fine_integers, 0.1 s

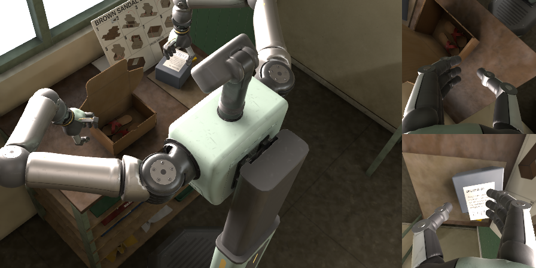R 566 -359 981, 0 0 -100, 98 18 0, 65, tips 0 -42 145, 23 41 147, 0 40 147, -23 41 147. L 509 156 1014, -1 -43 -90, -57 75 -35, 30, tips 0 25 145, 23 -23 146, 0 -23 146, -23 -23 147. Base. Camera -338 644 2348, 35 -47 -81, -73 -68 8
56563,-35938,98150,-20107,-24122,20,6507,0,-4243,14491,2303,4092,14668,0,4034,14651,-2303,4140,14666,50942,15606,101410,8713,-28044,6255,3004,0,2475,14515,2303,-2304,14636,0,-2299,14648,-2303,-2287,14709,0,0,0

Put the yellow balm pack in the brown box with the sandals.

59391,-41476,98152,-22749,-21730,-63,6598,0,-4310,14490,2303,4164,14669,0,4071,14653,-2303,4054,14664,50931,15646,101377,8710,-28034,6256,2958,0,2468,14523,2303,-2337,14645,0,-2267,14624,-2303,-2339,14699,-4,-1,-1
